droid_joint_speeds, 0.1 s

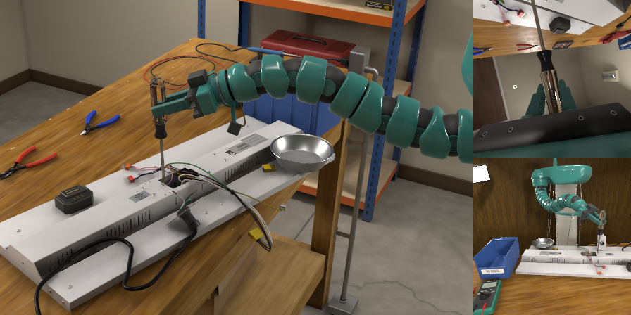R joints -52 26 -3 9 12 -15 -13, 571 599 231, 36 86 -37, -92 39 0, 25. Torso joints 702. Camera -632 850 808, 82 -29 -49, -31 -95 3

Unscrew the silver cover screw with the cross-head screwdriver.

[-0.37, 0.04, -0.07, -0.08, -2.16, 0.00, 2.14, 1.00, 0.003]
